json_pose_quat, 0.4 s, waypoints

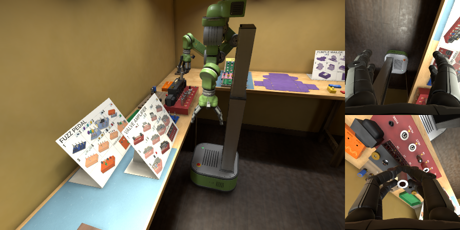R 320 -30 254, 13 8 -99, -80 60 -6, 0, tips 19 -7 146, 18 6 146, -18 19 147, -18 -19 146. L 43 574 204, 0 0 -100, 99 12 0, 126, tips 18 74 147, 18 -74 147, -18 -74 147, -18 74 147. Base. Camera -44 1382 722, 28 -81 -51, -95 -30 -4
{"right": {"position": [0.320, -0.030, 0.254], "rotation": [0.076, -0.448, 0.891, 0.006], "gripper": 0.000, "thumb": [0.019, -0.007, 0.146], "index": [0.018, 0.006, 0.146], "middle": [-0.018, 0.019, 0.147], "ring": [-0.018, -0.019, 0.146]}, "left": {"position": [0.043, 0.574, 0.204], "rotation": [0.000, 0.665, 0.747, 0.001], "gripper": 0.126, "thumb": [0.018, 0.074, 0.147], "index": [0.018, -0.074, 0.147], "middle": [-0.018, -0.074, 0.147], "ring": [-0.018, 0.074, 0.147]}, "base": [0.000, 0.000, 0.000]}

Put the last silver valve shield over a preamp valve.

{"right": {"position": [0.263, 0.020, 0.185], "rotation": [-0.001, -0.331, 0.944, -0.001], "thumb": [0.019, -0.005, 0.145], "index": [0.018, 0.003, 0.145], "middle": [-0.018, 0.014, 0.145], "ring": [-0.018, -0.014, 0.145]}, "left": {"position": [0.044, 0.574, 0.203]}}
